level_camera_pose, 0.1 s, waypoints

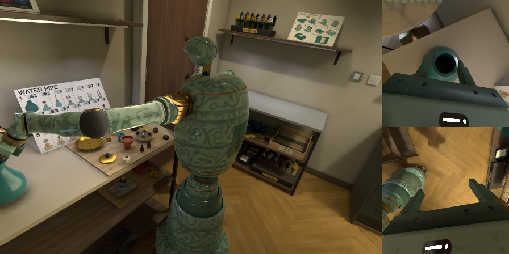R 326 541 1559, 0 100 0, 54 0 84, 110. L -644 562 649, -57 80 -16, -28 -1 96, 56. Base. Camera 716, 6 44 89, 99 -13 0
R582635640500600500554500584110 L339641412443580484472499596056 B500500500

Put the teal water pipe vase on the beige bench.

L343637419441579483472499596046 B500499500
